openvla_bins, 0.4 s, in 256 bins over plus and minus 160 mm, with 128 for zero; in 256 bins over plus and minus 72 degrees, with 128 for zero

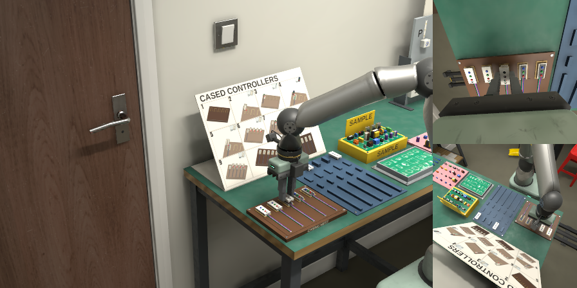R 198 143 1528, 0 90 44, 82 -25 51, 20. Camera 857, -2 -89 -45

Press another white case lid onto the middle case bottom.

128 133 131 128 128 129 32
